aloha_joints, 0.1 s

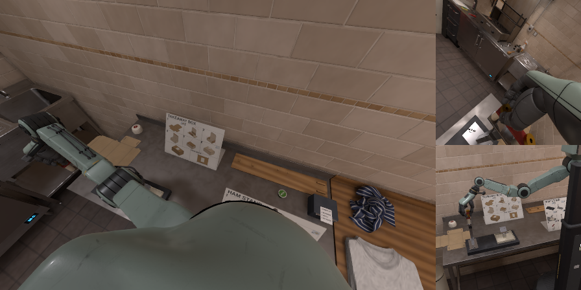R joints -82 59 55 16 -77 -23, 111 809 355, -2 4 -100, -30 95 4, 17, tips 20 35 149, 31 70 150, 8 72 149, -14 51 67. Torso joints 792. Base. Head 24 53. Camera 98 30 913, 55 24 -80, 41 -91 0
[-1.439, 1.023, 0.957, 0.285, -1.350, -0.400, 0.15, 0.020, 0.035, 0.149, 0.031, 0.070, 0.150, 0.008, 0.072, 0.149, -0.014, 0.051, 0.067, 0.792, 0.000, 0.000, 0.000, 0.418, 0.925]

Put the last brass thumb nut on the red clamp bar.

[-1.439, 1.023, 0.956, 0.285, -1.348, -0.401, 0.18, 0.020, 0.033, 0.149, 0.032, 0.072, 0.150, 0.008, 0.073, 0.150, -0.014, 0.051, 0.067, 0.791, 0.000, 0.000, 0.000, 0.418, 0.925]
